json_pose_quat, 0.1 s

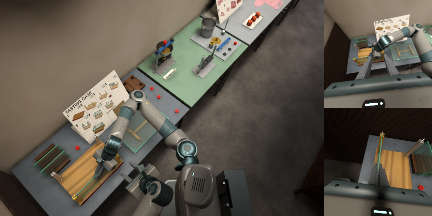R 571 -148 145, 44 46 -77, 73 -69 0, 4. L 377 -111 454, 50 -50 -71, -71 -71 0, 45. Base. Camera 296 129 1437, -8 -48 -87, -100 5 6
{"right": {"position": [0.571, -0.148, 0.145], "rotation": [0.134, -0.864, -0.371, -0.313], "gripper": 0.004}, "left": {"position": [0.377, -0.111, 0.454], "rotation": [0.147, 0.853, -0.355, 0.354], "gripper": 0.045}, "base": [0.000, 0.000, 0.000]}

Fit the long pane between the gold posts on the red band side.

{"right": {"position": [0.571, -0.148, 0.138], "rotation": [0.133, -0.864, -0.372, -0.312], "gripper": 0.000}}
